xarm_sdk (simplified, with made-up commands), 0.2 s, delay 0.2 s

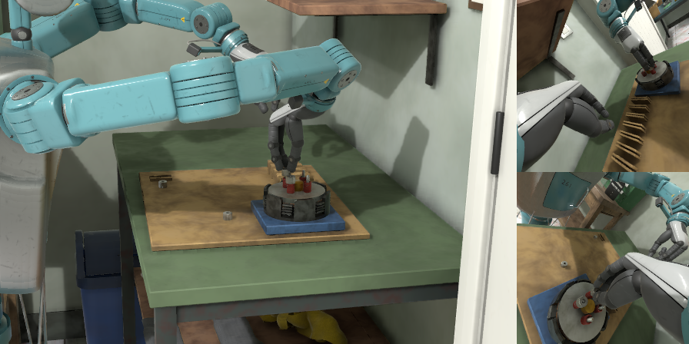R 556 -281 117, 0 -1 -100, -19 98 -1, 6, tips 14 37 124, 24 57 126, 6 58 125. L 625 -66 175, 14 -21 -97, -53 81 -26, 1, tips 16 -35 124, 16 -59 125, 7 -43 74. Base. Camera -154 -1614 561, 42 86 -29, 90 -44 1
right.set_servo_cartesian([555.7, -281.1, 116.9, -179.6, 0.1, -169.3])
right.set_gripper_position(51)
right.move_thumb(13.6, 36.8, 124.0)
right.move_index(24.1, 57.4, 125.7)
right.move_middle(6.2, 57.8, 125.1)
left.set_servo_cartesian([624.7, -66.5, 175.1, -165.1, 0.0, -146.4])
left.set_gripper_position(8)
left.move_thumb(15.7, -35.0, 124.2)
left.move_index(15.7, -58.6, 125.4)
left.move_middle(6.5, -43.2, 74.5)
base.move(0.0, 0.0, 0.0)

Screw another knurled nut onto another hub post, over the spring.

right.set_servo_cartesian([553.7, -281.7, 113.6, -179.7, 0.2, -217.9])
right.set_gripper_position(33)
right.move_thumb(17.0, 37.0, 124.8)
right.move_index(23.1, 55.5, 124.7)
right.move_middle(6.2, 56.0, 125.2)
left.set_servo_cartesian([625.0, -66.7, 175.2, -165.1, 0.1, -146.4])
left.set_gripper_position(12)
left.move_thumb(15.6, -34.4, 124.3)
left.move_index(15.6, -58.7, 125.4)
left.move_middle(6.8, -43.3, 74.0)
base.move(-0.2, 0.0, 0.0)
